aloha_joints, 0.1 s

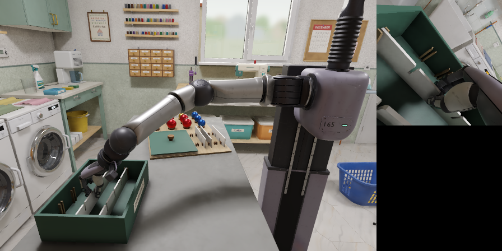R joints 98 84 56 53 -112 -52 70, 349 -716 916, -4 -2 -100, 8 -100 2, 3, tips 12 32 105, 20 47 105, 5 48 106, -9 35 51. Torso joints 822. Base. Camera 807 -377 1315, -93 -13 -34, -15 99 2
[1.704, 1.466, 0.971, 0.921, -1.951, -0.909, 1.224, 0.04, 0.012, 0.032, 0.105, 0.020, 0.047, 0.105, 0.005, 0.048, 0.106, -0.009, 0.035, 0.051, 0.822, 0.000, 0.000, 0.000]

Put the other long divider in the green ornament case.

[1.704, 1.467, 0.971, 0.922, -1.952, -0.909, 1.225, 0.13, 0.012, 0.028, 0.105, 0.020, 0.052, 0.105, 0.005, 0.053, 0.106, -0.009, 0.035, 0.051, 0.822, 0.000, 0.000, 0.000]
